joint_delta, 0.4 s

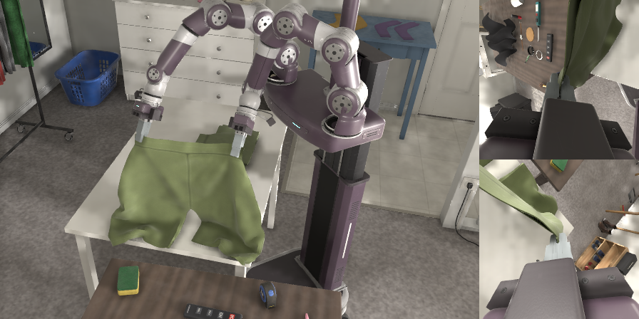R joints 6 37 27 76 48 21 -157, 609 -184 350, 43 23 -88, 84 27 48, 3. L joints -54 18 44 102 -67 44 68, 354 29 346, 49 43 -76, -56 -52 -65, 7. Torso joints 928. Base. Camera 975 1165 1264, -40 -71 -59, -88 47 3

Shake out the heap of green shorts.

R530507542502514480463497 L441569515444531490542497 B500500500
